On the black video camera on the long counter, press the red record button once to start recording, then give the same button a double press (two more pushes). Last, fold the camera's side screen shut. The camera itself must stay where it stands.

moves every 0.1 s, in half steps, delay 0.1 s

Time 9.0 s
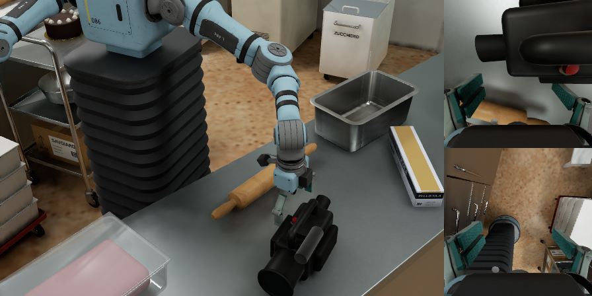C536 R317676518500600500413500550120e345638567 L538714484506599511444512418120e529644536

L494486501
L488468499
L486444492
L489426479
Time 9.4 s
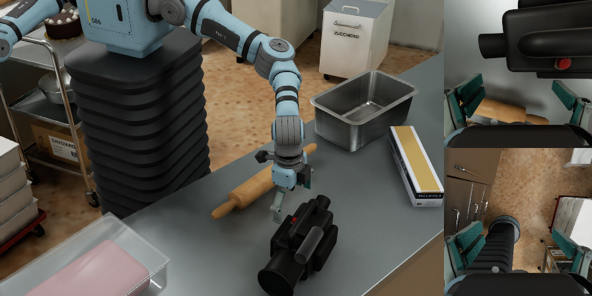C536 R317676518500600500413500550120e345638567 L536710483507599510444512418120e530641536

L493418467
L498422460
L502430461
L501438463
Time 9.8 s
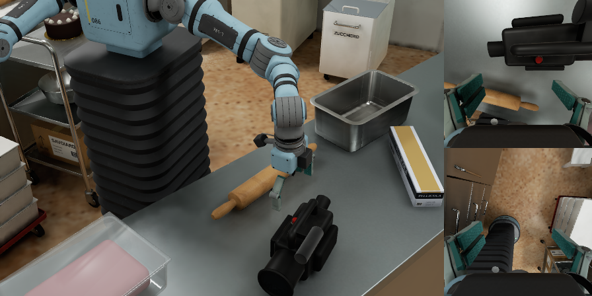C536 R317676518500600500413500550120e345638567 L536694476506599510444512418120e528638531

L502452471
L501464478
L500482487
L499492494
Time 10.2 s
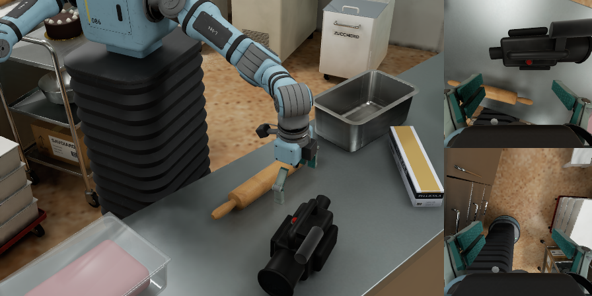C536 R317676518500600500413500550120e345638567 L536685471506599511444512418120e520638523

hold
hold
hold
hold
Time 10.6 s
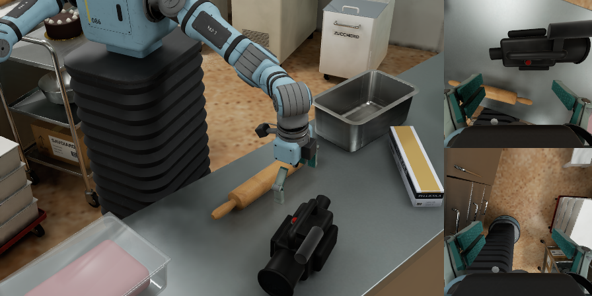C536 R317676518500600500413500550120e345638567 L536684471506599511444512418120e519638522

hold
hold
hold
hold
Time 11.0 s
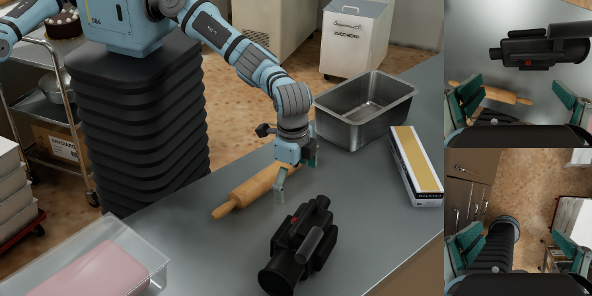C536 R317676518500600500413500550120e345638567 L536684470506599511444512418120e519638522

hold
hold
hold
hold
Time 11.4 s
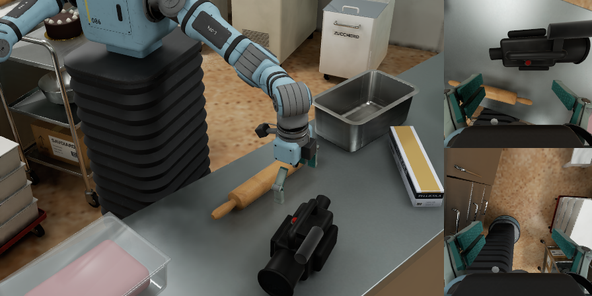C536 R317676518500600500413500550120e345638567 L536684470506599511444512418120e519638522

done
